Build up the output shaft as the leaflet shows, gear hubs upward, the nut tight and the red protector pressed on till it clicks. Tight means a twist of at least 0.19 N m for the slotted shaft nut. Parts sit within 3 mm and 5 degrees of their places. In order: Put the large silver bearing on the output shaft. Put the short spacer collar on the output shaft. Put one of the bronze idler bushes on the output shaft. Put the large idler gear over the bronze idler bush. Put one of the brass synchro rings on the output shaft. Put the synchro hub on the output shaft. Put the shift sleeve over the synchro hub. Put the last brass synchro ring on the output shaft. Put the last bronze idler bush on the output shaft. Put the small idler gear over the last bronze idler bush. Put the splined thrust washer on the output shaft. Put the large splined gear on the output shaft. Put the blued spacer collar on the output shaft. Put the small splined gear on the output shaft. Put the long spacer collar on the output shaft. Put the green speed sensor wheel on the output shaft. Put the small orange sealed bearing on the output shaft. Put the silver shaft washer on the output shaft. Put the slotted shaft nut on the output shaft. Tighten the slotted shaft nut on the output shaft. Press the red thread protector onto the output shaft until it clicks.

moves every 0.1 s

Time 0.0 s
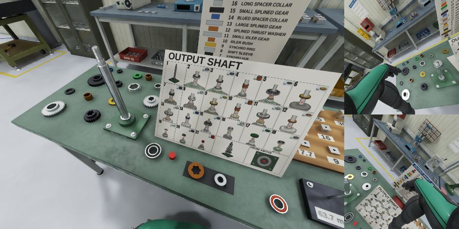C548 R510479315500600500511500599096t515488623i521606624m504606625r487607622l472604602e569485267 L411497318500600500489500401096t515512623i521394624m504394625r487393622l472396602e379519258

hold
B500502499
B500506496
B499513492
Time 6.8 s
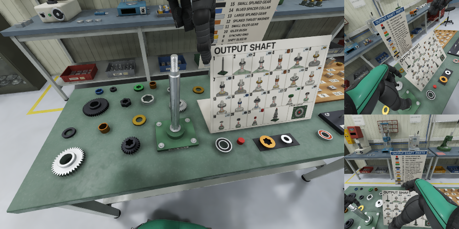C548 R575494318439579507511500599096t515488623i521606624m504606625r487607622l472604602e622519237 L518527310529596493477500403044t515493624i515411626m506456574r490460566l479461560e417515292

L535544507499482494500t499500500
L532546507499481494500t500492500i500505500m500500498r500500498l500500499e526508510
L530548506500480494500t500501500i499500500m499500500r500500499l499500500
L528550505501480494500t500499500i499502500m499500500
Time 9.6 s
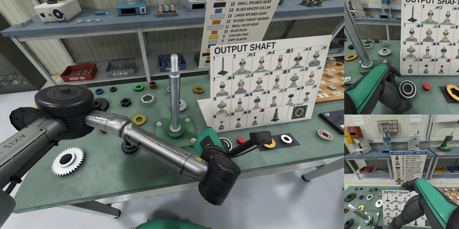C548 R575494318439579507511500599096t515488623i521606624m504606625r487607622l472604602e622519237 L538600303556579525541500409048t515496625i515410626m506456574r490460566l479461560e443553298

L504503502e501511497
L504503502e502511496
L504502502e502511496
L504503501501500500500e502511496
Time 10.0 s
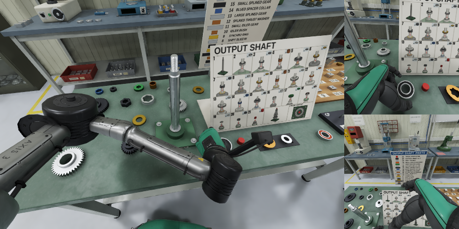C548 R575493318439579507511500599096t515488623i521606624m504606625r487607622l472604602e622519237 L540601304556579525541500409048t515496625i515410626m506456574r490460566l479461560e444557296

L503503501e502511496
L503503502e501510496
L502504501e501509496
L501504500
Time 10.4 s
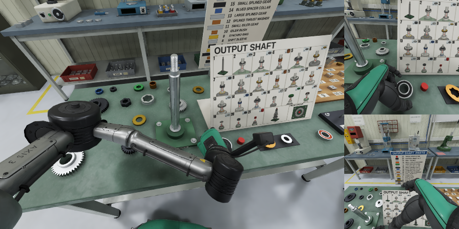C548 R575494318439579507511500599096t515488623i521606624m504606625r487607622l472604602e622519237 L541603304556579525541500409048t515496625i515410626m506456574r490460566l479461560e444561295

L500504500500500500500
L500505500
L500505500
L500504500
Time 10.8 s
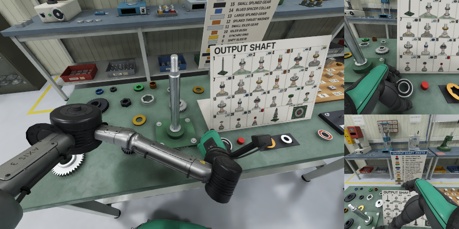C548 R575494318439579507511500599096t515488623i521606624m504606625r487607622l472604602e622519237 L541605304556579525541500409048t515496625i515410626m506456574r490460566l479461560e444562294

L500504500
L500504500
L500500500i500498500
L500499500t500496500i500503500m500500499r500500499
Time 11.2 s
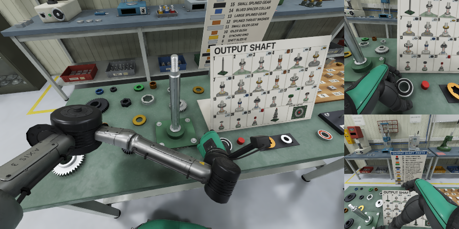C548 R575494318439579507511500599096t515488623i521606624m504606625r487607622l472604602e622519237 L542606305556579525541500409048t516496625i516410626m506456574r490460566l479461560e444563294

Lt500490500i500509500m500500497r500500497l500500498
Lt500486500i500513500
Li501511500m500500497r500500497l501500497
Lt500487498i501512498m500500497r500500497
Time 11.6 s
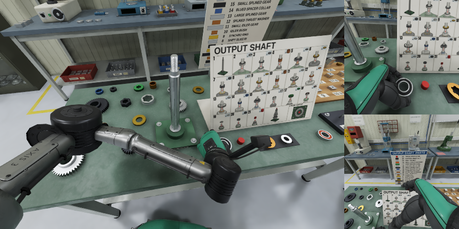C548 R575494318439579507511500599096t515488623i521606624m504606625r487607622l472604602e622519237 L541605305556579525541500409033t516486625i516419626m506456571r490460563l479461557e444563294

Lm500500497r500500497l501499497
L500500499t499498500i499501500m500500497r500500497
Lt499501500i499499500m500500497r500499498l500499498
Lt500493500i500507500m501500500r500499500l499500500
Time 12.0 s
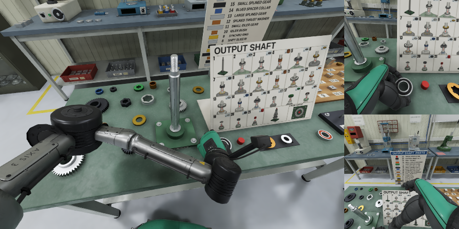C548 R575494318439579507511500599096t515488623i521606624m504606625r487607622l472604602e622519237 L541605304556579525541500409033t515486624i515419626m506456567r490460560l479460554e444563294

L500500499t501483497i502518497
Lt502472494i503528494m500500499r499499499l500500499
Lt502472494m499500497l501499498
Lt502470493i503529493r500499498
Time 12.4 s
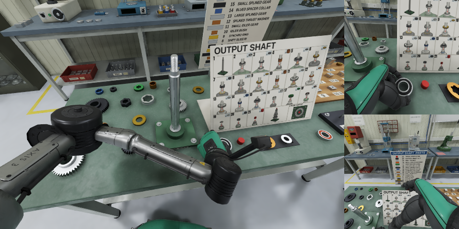C548 R575494318439579507511500599096t515488623i521606624m504606625r487607622l472604602e622519237 L542606304556579525541500409031t516484624i516421625m506456566r490459559l478460553e444563294

Lm500499498r500499498l500499498
Lm500499498r500499498
hold
hold
L500490500
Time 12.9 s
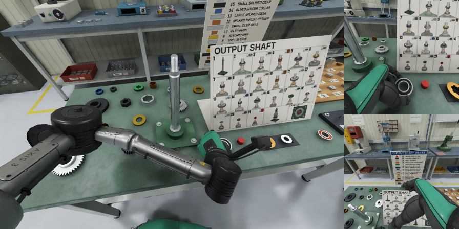C548 R575494318439579507511500599096t515488623i521606624m504606625r487607622l472604602e622519237 L541605304556579525541500409031t516484624i516421625m506455563r490458557l478459551e444563294

L500479501500501500500
L502464503e500485506
L504454506500502500500e502479508
L508446511500504500500e503475508
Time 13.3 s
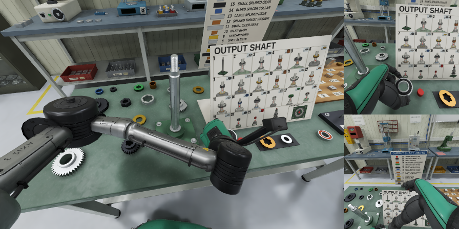C548 R575494318439579507511500599096t515488623i521606624m504606625r487607622l472604602e622519237 L543590306557579524539500408031t515484624i516421625m506455563r490458557l478459551e444558296

L510444514500505500500e503475508
L509443516500506500500e501474507
L505443516500507500500e497474506
L498442515500508500500e490474504
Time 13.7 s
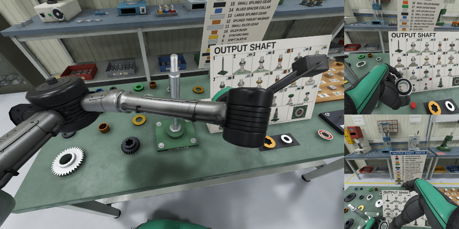C548 R575494318439579507511500599096t515488623i521606624m504606625r487607622l472604602e622519237 L546568312558579518530500405031t515484624i516421625m506455563r490458557l478459551e444548299

L491442513500509500500e483476503
L484443512501510499500e477478502
L480445512501511499500e473480500
L475447511500512500500e471482498
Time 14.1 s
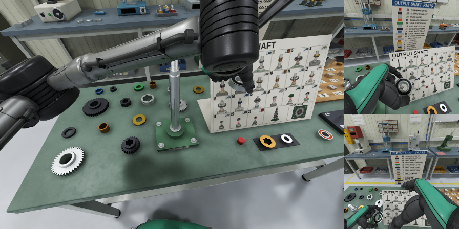C548 R575494318439579507511500599096t515488623i521606624m504606625r487607622l472604602e622519237 L539545317560579510516500401031t515484624i516421625m506455563r490458557l478459551e436538299

L471448510500512500500e470484495
L467452508500513500500e467488493
L463455508501514500500
L456463509500516500500
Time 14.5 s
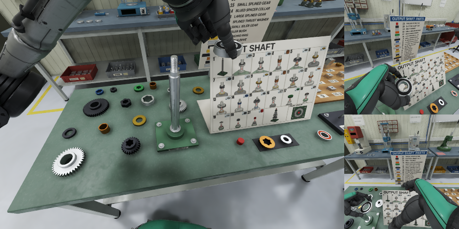C548 R575494318439579507511500599096t515488623i521606624m504606625r487607622l472604602e622519237 L526527320561579499498500400031t515484624i516421625m506455563r490458557l478459551e423533297

L450472510500518500500
L445486510500519500500
L443497508500519500500t504470493i502529493r500499499
L446508506500519500500
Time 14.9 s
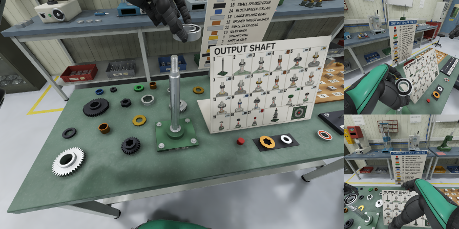C548 R575494318439579507511500599096t515488623i521606624m504606625r487607622l472604602e622519237 L504522323559579483472500404031t516484624i515421625m506455563r490457556l478459551e406538290

L452514505500517500500
L464515504500513500500
L476512503500509500500
L488506501
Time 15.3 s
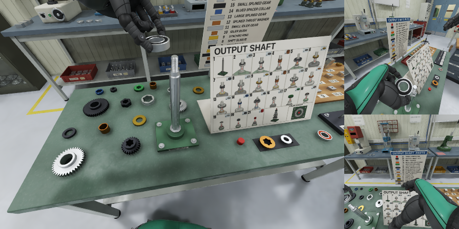C548 R575494318439579507511500599096t515488623i521606624m504606625r487607622l472604602e622519237 L490527325556579474456501410031t517484625i514421625m506455563r490457556l478459551e396544281

hold
Lt501470492
hold
hold
L508500496
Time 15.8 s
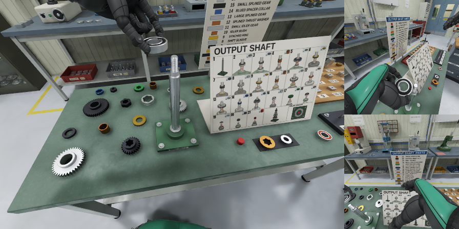C548 R575494318439579507511500599096t515488623i521606624m504606625r487607622l472604602e622519237 L490527325555579473456500410030t517484624i514421625m506455563r490457556l478459551e395545281

L517500492e506496506
L525501488500500501500
L526505487
L519519491
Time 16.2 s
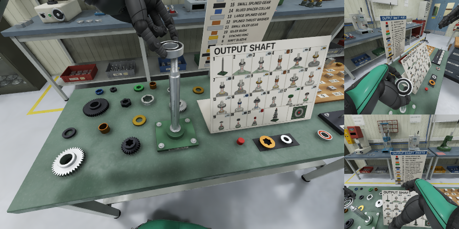C548 R575494318439579507511500599096t515488623i521606624m504606625r487607622l472604602e622519237 L499529320554580473456500410030t517484624i514421625m506455563r490457556l478459551e399543284

L508531496501500500500
L501531499t500471492
L499521499
L500514499
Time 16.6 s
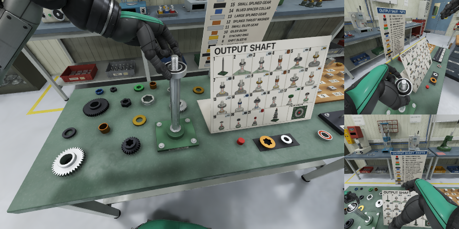C548 R575494318439579507511500599096t515488623i521606624m504606625r487607622l472604602e623519237 L500540319555580474456501410031t515484624i515421625m506455563r490457556l478459551e397549281

L500512499
L500514500
L499519500
L499531500
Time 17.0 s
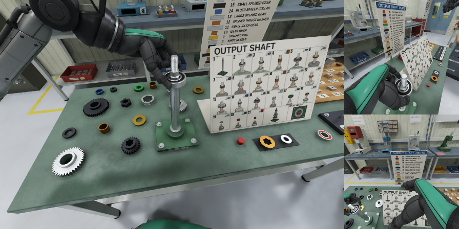C548 R575494318439579507511500599096t515488623i521606624m504606625r487607622l472604602e622519237 L500547319555580474456501410031t515484624i515421625m506455563r490457556l478459551e395551279

L500542500
L500549500e490514484
L500551500e490513484
L500552500e493513485
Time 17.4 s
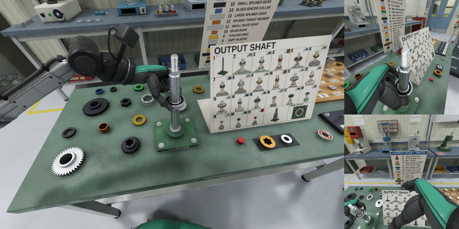C548 R575494318439579507511500599096t515488623i521606624m504606625r487607622l472604602e622519237 L500567319555580474456501410031t515484624i515421625m506455563r490457556l478459551e391556272

L500551500
L499550500500500500500
L499549500
L500539500
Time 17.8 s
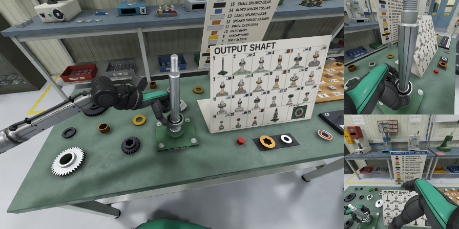C548 R575494318439579507511500599096t515488623i521606624m504606625r487607622l472604602e622519237 L500587319555580474456500410031t515484624i515421625m506455563r490457556l478459551e390562267

L500528500
L500518500
L500512500
L500506500
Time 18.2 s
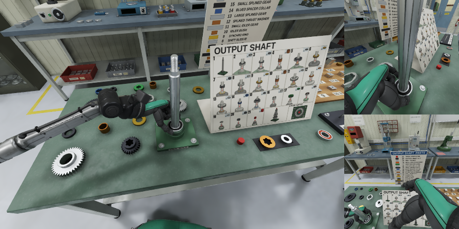C548 R575494318439579507511500599096t515488623i521606624m504606625r487607622l472604602e622519237 L500594319555579474456501410031t515484624i515421625m506455563r490457556l478459551e390565265

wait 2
Lt502478496i503522496
L500501500t501492499i501508499
Lt500501500i500499500
L500500500t499501500i499499500
Lt499501500i499498500
L499499500t500501500i500498500
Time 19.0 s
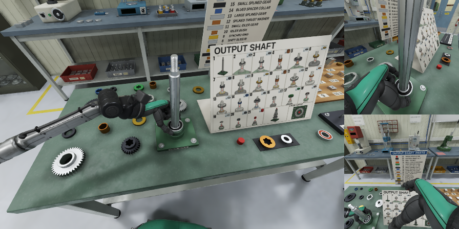C548 R575494318439579507511500599096t515488623i521606624m504606625r487607622l472604602e622519237 L500594319555580474456501410035t515487624i515419625m506455563r490457556l478459551e390565265

L493497503t500506500i500495500m500500502r500501501l500501501
L484495507i500496500m500501505r500501502l501502502
L472492511500501500500t500509500i500492500m500500506r500502506l501502506
L462491512500502500500t500502500i500497500m500500506r500500504
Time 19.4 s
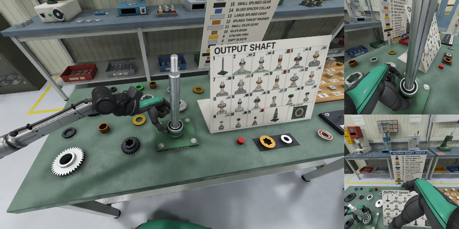C548 R575494318439579507511500599096t515488623i521606624m504606625r487607622l472604602e622519237 L494593322554580474456501410044t515493624i515413625m506456568r490458559l479461554e387562263

L453493509500503500500t500501500m500500505r500501502l500500503
L448495505499504500500t499497500i500503500m500501505r500501505l500500503
L446497502499506500500t500496500i501503500
L446497502500506500500t501489500i501510500m500500499r500500502l501500500
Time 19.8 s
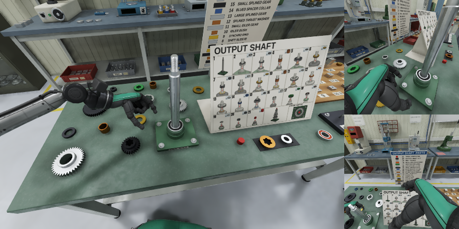C548 R575494318439579507511500599096t515488623i521606624m504606625r487607622l472604602e622519237 L474591325553580471451500413042t515492624i515413625m506457574r490460565l479461559e379553255

L446498502500506500500t500498500i500503500m500499500r500500501l500500501
L446498502499506500500t500493500i500508500m500500499r500500499l501500500
L446498501499506500500t499501500i499500500m500500501r500500501l500500501
L445498501499506500500t500499500i500502500
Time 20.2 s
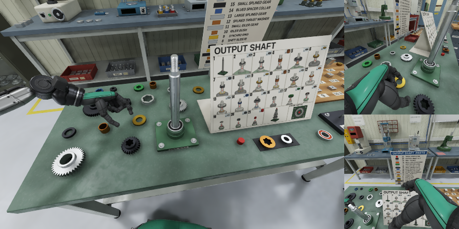C548 R575494318439579507511500599096t515488623i521606624m504606625r487607622l472604602e622519237 L451590326551579466445500417032t515485624i515421625m506456573r490460565l479461559e375545247

L445498502500506500500t500499500i500503500
L445498502500507500500i500503500
L446498502500507500500t500497500i500503500
L446499501499506500500t501490499i501510499m500500498r500500498l500500498
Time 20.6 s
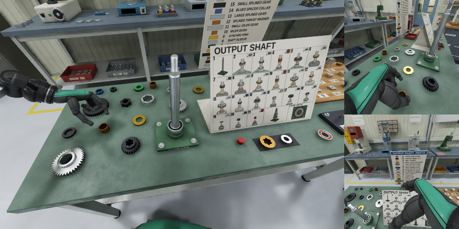C548 R575494318439579507511500599096t515488623i521606624m504606625r487607622l472604602e622519237 L429589326548579463438501422029t515484624i515423625m506456574r490460566l479461559e373541245

L446499501499506500500t500497500i500502500m500500501r499500500l501500500
L445499502499506500500t500493499i500507499m500500499r500500499l501500500e504508510
L446500502499506500500t499500500i499499500m500500501r500500501l500500501e506511514
L448502502499506501500t500497500i500504500e509516518
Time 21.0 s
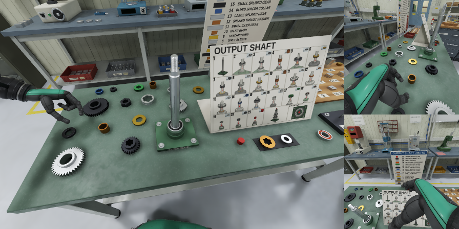C548 R575494318439579507511500599096t515488623i521606624m504606625r487607622l472604602e622519237 L406589327545579459432501427019t515477624i515430625m506456573r490460565l479461559e375544248

L455510501499505501500t500501501i500499501e510518520
L463517501499504501500t500496500i500504500
L478521501t500501500i500499500
L491519501
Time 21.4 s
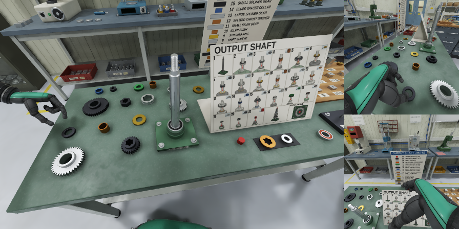C548 R575493318439579507511500599096t515488623i521606624m504606625r487607622l472604602e622519237 L391594327543579456428500430017t515476624i515431625m506456574r490460566l478461559e379550255

L498512500
hold
hold
hold
hold
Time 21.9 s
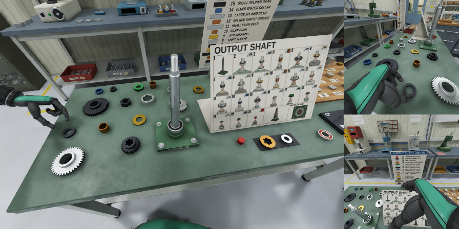C548 R575493318439579507511500599096t515488623i521606624m504606625r487607622l472604602e622519237 L391597327542579455428499431020t515478624i516429625m506456574r490460566l478461559e379551256

hold
hold
L504503496t500502500i500497500
L507507493500501500500
L509510490
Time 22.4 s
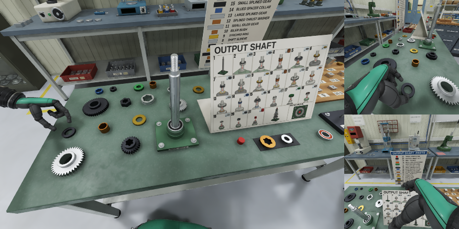C548 R575493318439579507511500599096t515488623i521606624m504606625r487607622l472604602e622519237 L392599325542579455427499431023t515480624i516426625m506456574r490460566l478461559e378551255

L510512490501500499500
L507512492
L504511496
L501507499
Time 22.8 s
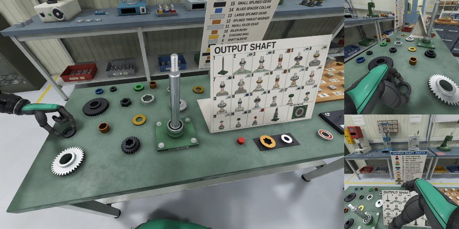C548 R575493318439579507511500599096t515488623i521606624m504606625r487607622l472604602e622519237 L395604323543579456428500431023t515480624i516426625m506456574r490460566l478461559e377550251

hold
hold
Lt500497500i499503500
Lt500495500i500505500
Li500505500
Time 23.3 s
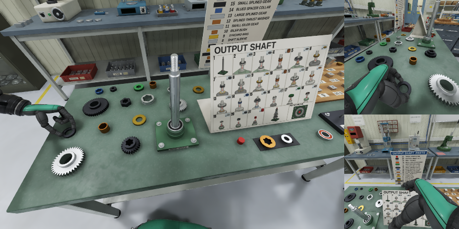C548 R575493318439579507511500599096t515488623i521606624m504606625r487607622l472604602e622519237 L395604323543579456428500431019t516477624i515429626m506456574r490460566l478461559e377551251

Lt500496500i500505500
Lt499496500i499505500
Lt500501500i500501500
Lt500495499i501507498m500500499r500500499
Lt501488497i502514496m500500497r500500497l501500497
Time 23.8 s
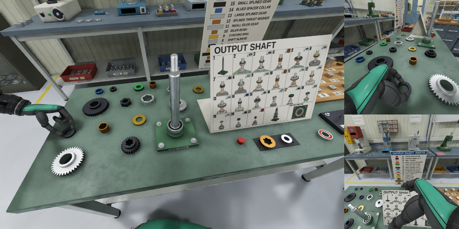C548 R575493318439579507511500599096t515488623i521606624m504606625r487607622l472604602e622519237 L395604323543579456428500431017t516476624i515431626m506456573r490460565l478461559e377551251

Lt501483496i502518495
Lt501485496i502516496m500500497r500500497
Lt501486496i502514496m500500497r500500497l501499497
Lt500488497i501512497m500500497
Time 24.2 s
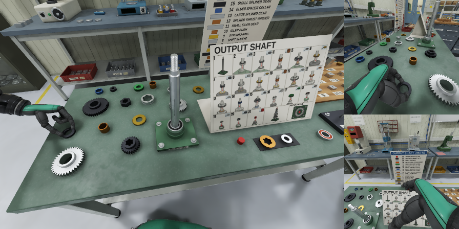C548 R575493318439579507511500599096t515488623i521606624m504606625r487607622l472604602e622519237 L395604323543579456428500431017t516476624i516431626m506456569r490460561l479460555e377551251

L500495500t500493498i501508498m500500497r500500497l500500498
L500487500m500500497r500499497l500500498
L505475500i501508498m500500497l500500498
L514465500m500500497l500499498
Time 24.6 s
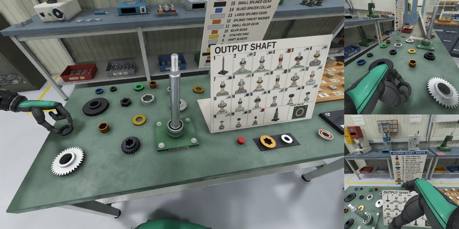C548 R575493318439579507511500599096t515488623i521606624m504606625r487607622l472604602e622519237 L396598323543579456428500431017t515477624i516432625m506456565r490459558l479460553e376548250

L525461501t501491498i501508498m500499498r499499498
L535463501t501489498i501510498m500499498l500499499
L542466502t501487498i501512497r500499499l500499499
L545468502t501486497i501514496r500499499
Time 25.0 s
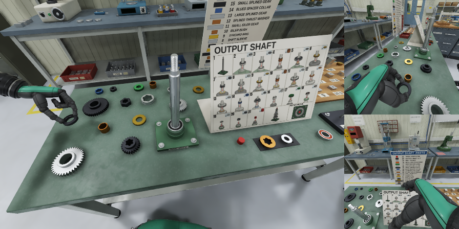C548 R575493318439579507511500599096t515488623i521606624m504606625r487607622l472604602e622519237 L410583324542579456428500431018t514476624i515432625m506455563r490458557l478459551e374542247

L546468502t502484496i502515495
L545468502t502482495i502517495r500499499
L545468502
L545468502e504504511
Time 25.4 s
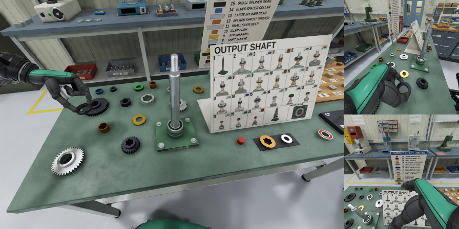C548 R575493318439579507511500599096t515488623i521606624m504606625r487607622l472604602e622519237 L429570324542579456428500431017t514476624i515432625m506455563r490457556l478458551e374542248

L545468502e506506515
L545468502e508508519
L545468501e511510523
L545468502e513509526
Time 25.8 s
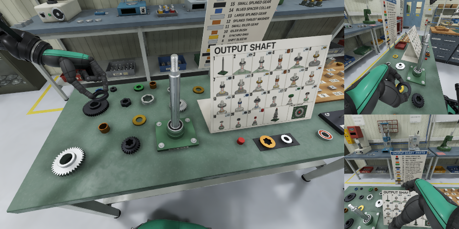C548 R575494318439579507511500599096t515488623i521606624m504606625r487607622l472604602e622519237 L447557325542579456428500431017t514476624i515432625m506455563r490457556l478458551e378545255

L545468502
L545469502
L545468502
L545468502
